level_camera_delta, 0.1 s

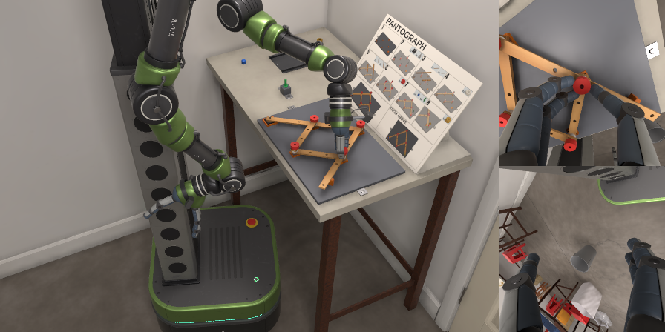R -265 1151 992, -51 85 -14, 85 52 -1, 126, tips 0 -75 146, 12 74 147, -12 74 147. L 222 1013 1132, 11 99 4, -15 6 -99, 18, tips 0 20 146, 12 -19 147, -12 -10 147. Base. Camera 1869, -3 69 73, 100 4 0

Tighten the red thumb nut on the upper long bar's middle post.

R500500500500500500500 L502499501506564503482t500492497i500505498m500502498 B500500500
